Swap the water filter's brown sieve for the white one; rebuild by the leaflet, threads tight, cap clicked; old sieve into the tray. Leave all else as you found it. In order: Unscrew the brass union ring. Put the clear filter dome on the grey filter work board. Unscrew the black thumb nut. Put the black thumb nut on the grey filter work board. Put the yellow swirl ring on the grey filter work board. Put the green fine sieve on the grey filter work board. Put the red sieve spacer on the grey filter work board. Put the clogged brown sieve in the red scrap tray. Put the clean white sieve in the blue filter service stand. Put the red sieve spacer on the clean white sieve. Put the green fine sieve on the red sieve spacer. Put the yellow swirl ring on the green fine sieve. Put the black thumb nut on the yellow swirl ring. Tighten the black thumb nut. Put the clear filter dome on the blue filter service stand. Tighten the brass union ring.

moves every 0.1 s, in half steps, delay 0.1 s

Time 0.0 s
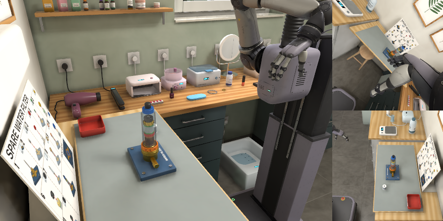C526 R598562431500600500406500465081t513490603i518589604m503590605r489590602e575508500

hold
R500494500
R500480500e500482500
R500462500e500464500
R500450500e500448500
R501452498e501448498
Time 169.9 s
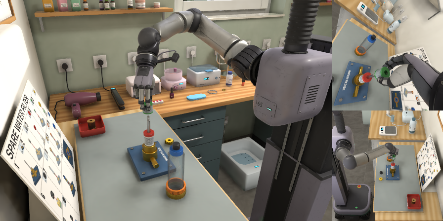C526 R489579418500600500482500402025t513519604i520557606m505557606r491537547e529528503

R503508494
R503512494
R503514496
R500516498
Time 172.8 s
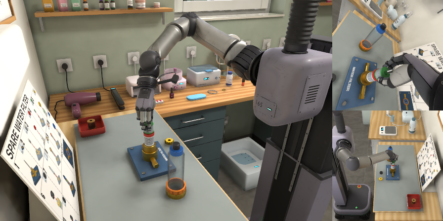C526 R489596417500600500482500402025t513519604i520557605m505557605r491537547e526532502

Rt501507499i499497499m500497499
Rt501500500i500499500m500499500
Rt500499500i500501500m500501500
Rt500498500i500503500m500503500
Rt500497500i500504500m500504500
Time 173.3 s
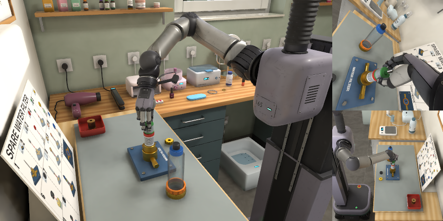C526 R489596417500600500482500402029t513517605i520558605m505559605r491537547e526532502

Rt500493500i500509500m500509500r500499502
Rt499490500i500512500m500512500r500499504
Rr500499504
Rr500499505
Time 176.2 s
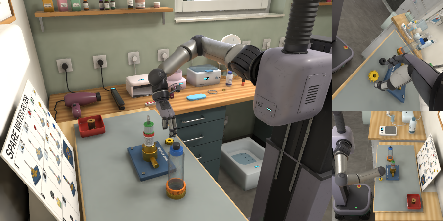C526 R505619444500600500531500405053t512506605i520571605m505572605r492534556e539556521

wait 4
R500498498
hold
R498498498
hold
hold
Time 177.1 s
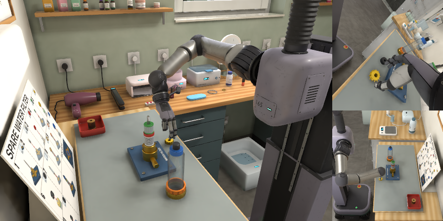C526 R505620444500600500531500405053t512506605i520571605m505572605r492534556e539556521

hold
hold
R502522500
R504542501
R504556503
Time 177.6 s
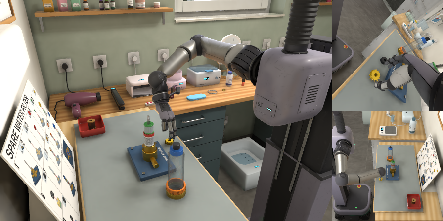C526 R505621444500600500531500405053t512506605i520571605m505572605r492534556e539556521

R504554503502500500500
R502538500
hold
hold
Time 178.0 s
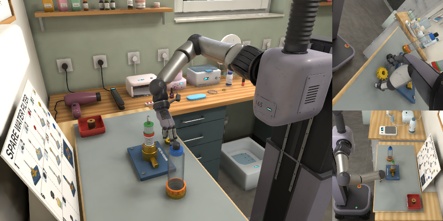C526 R505629445500600500531500405053t512506605i520571605m505572605r492534556e536555519

hold
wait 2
Rt500508500i500492500m500492500
Rt500512500i500488500m500488500
Ri500488500m500488500
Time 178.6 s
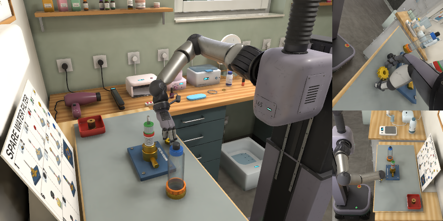C526 R505630445500600500531501405051t512507605i520570605m505571605r492534556e536555519

Rt500511500i500488500m500488500
Rt500510500i500495500m500495500
Rt500502499i500498499m500498499
Rt501510497i499496498m500495497r500500498
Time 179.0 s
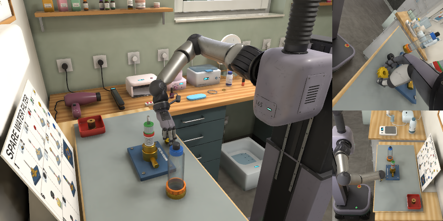C526 R505630445500600500531500405029t512517605i520558606m505559606r492534556e536555519

Rt502517494i499492497m500492496
Rt502520495i499491498m500491497r500500497
Rt502520495i499490498m500490497
R502494498r500500498
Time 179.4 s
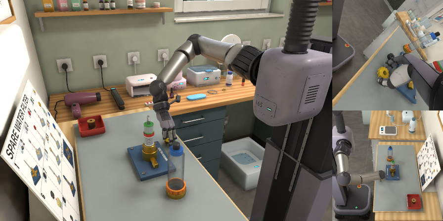C526 R505630445500600500531501405028t513518604i520558605m505559605r492534554e536555519

R502490498r500500498
R500478498r500500498
R500462498
R500436498r500500498
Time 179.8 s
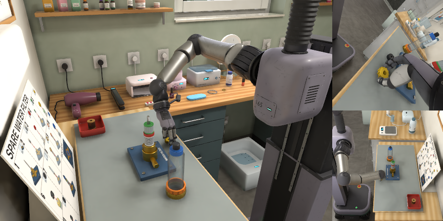C526 R505629445500600501531501405028t513518604i521558605m506559605r492534551e536555519

R499404494
R495378489
R490362483r500501498
R486358472
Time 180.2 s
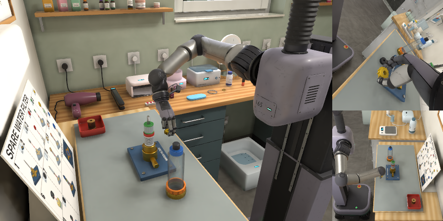C526 R505614444500600500531500405028t513518604i521558605m506559605r492534549e540555522

R477360459
R469368443
R457380426r500501499e452406437
R449400411
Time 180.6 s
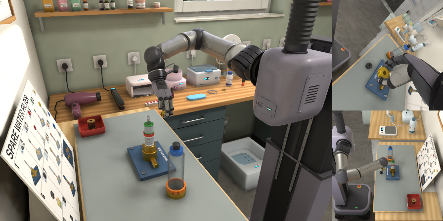C526 R501595439500600501531501405028t513518604i521558605m506559605r492535548e537547518

R439424395
R441454395
R451486409
R466506435
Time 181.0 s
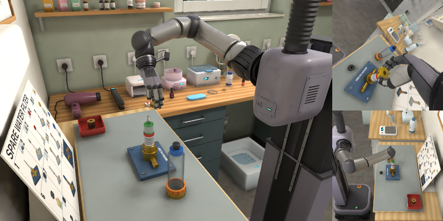C526 R493582426500600501531501405028t513518604i521558605m506559605r492536547e528533505

R483510463
hold
hold
hold
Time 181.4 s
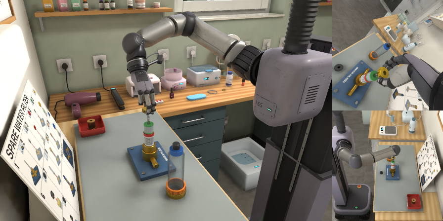C526 R489583418500600501531501405028t513518604i521558605m506559605r492536547e523531497

hold
R503502496
R501506496498500500500
R501510496
R501512496
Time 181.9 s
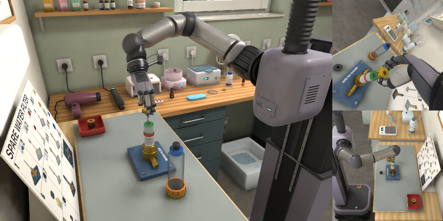C526 R489583417500600500531500405028t513518604i521558605m506559605r492536547e523531497

R500514498
R502514498
R502516498t503520495
R502516498
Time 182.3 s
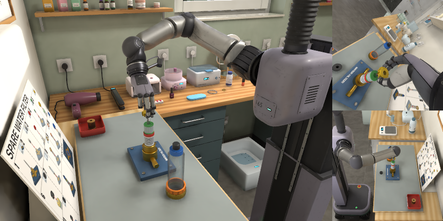C526 R488585417500600500531500405028t513518604i521558605m506559605r492536547e522532497

R502516498
R502514498
R502514498
R502514498
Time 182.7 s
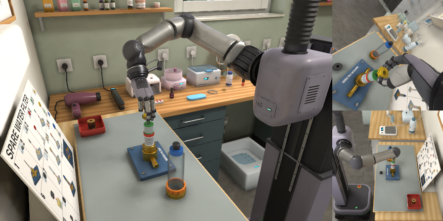C526 R488588417500600500531500405028t514518604i521558605m506559605r492536547e522532497

R502514498
R502516498
R502516498
R502518500
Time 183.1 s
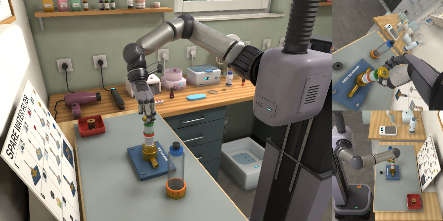C526 R488590417500600499531499405028t514518604i521558605m506558605r492536547e522533496

R502520500
R500498498
hold
hold
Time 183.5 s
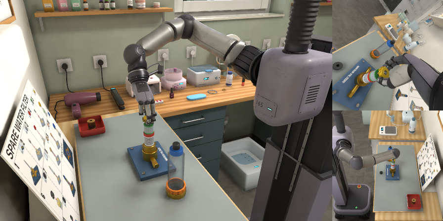C526 R489590417500600499531499405027t513518604i521557605m506558605r492536547e521533496

hold
hold
hold
R502502498
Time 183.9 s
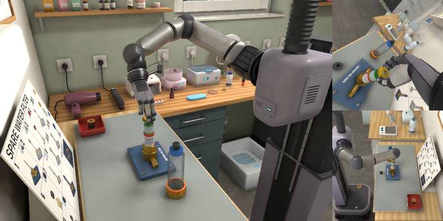C526 R488590417500600500531500405027t514518604i521558605m506558605r492536547e522533496

R502506498t500519495
R502512498502500500500
R502516498
R502518498
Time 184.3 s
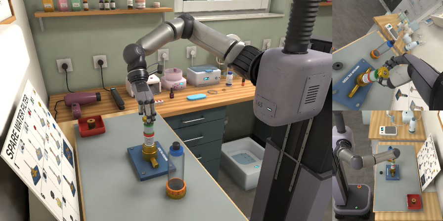C526 R488590417500600500531500405027t514518604i521557605m506558605r492536547e522533496

R500500498500500500500
hold
hold
hold
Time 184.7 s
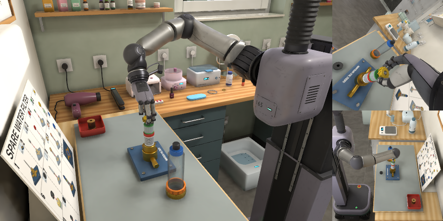C526 R488590417500600500531500405027t513518604i521557605m506558605r492536547e522533496

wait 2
R500500498
R500498498502500500500
R502496500
R502494500
R502496500
R502500500
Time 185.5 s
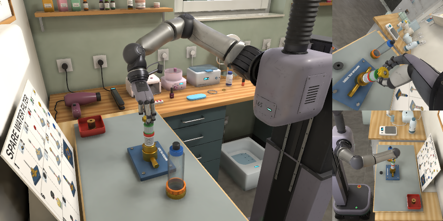C526 R488590417500600500531500405027t513518604i521557605m506558605r492536547e522533496

R502506500
R502512498
R502514498
R502516498
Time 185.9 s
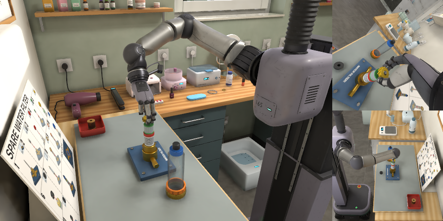C526 R488591417500600500531501405027t513518604i521557605m506558605r492536547e522533496

R502512498
hold
hold
hold
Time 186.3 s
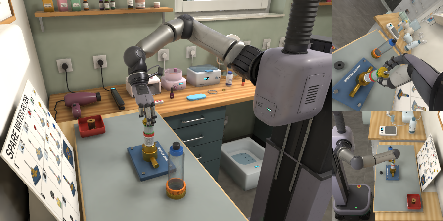C526 R489593417500600500531500405027t513518604i521557605m506558605r492536547e521533496

hold
Rt500513497i499494498m500494498
Rt500503500i500499500m500499500
Rt500499500i500501500m500501500
Rt500498500i500502500m500502500
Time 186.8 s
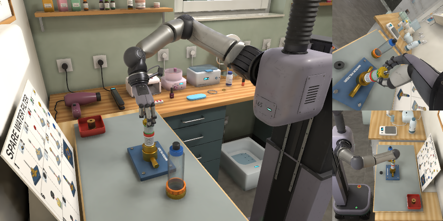C526 R489593417500600500531501405029t513517605i521558605m506559605r492536547e521533496

Rt500497500i500504500m500504500
Rt500495500i500507500m500506500r500500501
Rt500492500i500510500m500509500r500499504
Rt500495500i499508500
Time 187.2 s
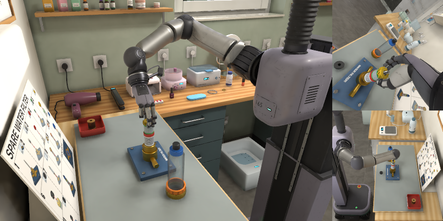C526 R489593417500600500531501405038t513513605i521563605m506564605r492536547e521533496

Rr500499505
Rr500499505
hold
R500496500
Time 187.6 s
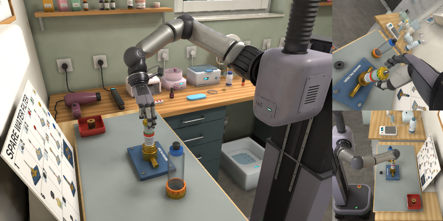C526 R489593417500600500531501405048t513509605i520570605m506570605r492534553e521533496

R500490500r500500501
R502474498r500500501
R512462504
R540460515
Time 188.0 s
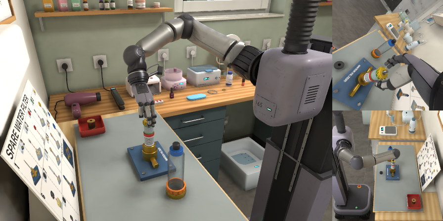C526 R488591417500600500531501405048t513509605i520570605m506570605r492534555e522533496

R570474531
R595510543
R603548548
R593586541
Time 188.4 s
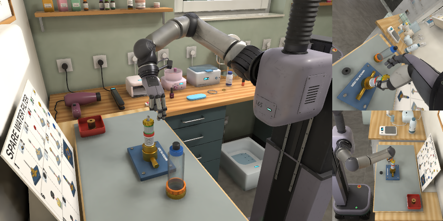C526 R500590423499600500531501405048t513509605i520570605m506570605r492534555e529534506

R576612532
R556628521e506554529
R538630515
R525616507
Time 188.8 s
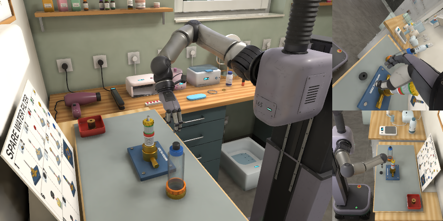C526 R509605427500600500531501405048t513509605i520570605m506570605r492534555e531540512

R516594504
R508558501
R504530501
hold
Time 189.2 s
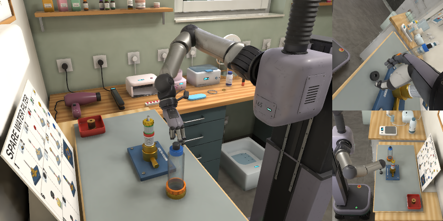C526 R512619428500600500531500405048t513509605i520570605m506570605r492534555e529544511

hold
hold
R500520498
R498542498
R498554498498500498500
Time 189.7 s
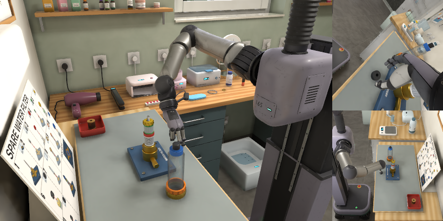C526 R512620429500600500531500405048t513509605i520570605m506570605r492534555e528545511

R498552498
R500536498
hold
hold
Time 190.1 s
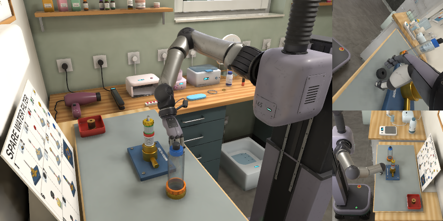C526 R511628428501600500531499405048t513509605i520570605m506570605r492534555e525547508

hold
hold
Rt500504500i500496500m500496500
Rt500512500i500488500m500488500
Rt500512500i500488500
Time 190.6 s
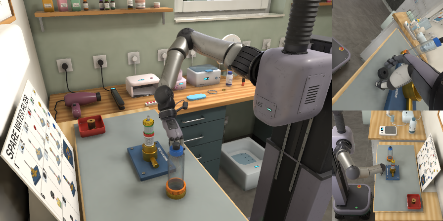C526 R511629428501600500531499405048t513509605i520569605m506569605r492534555e525547508

Rt500511500i500488500m500488500
Rt500509500i500495500m500495500
Rt500498500i500494500m500495500
Rt500506498i499497499m499497498r500500499
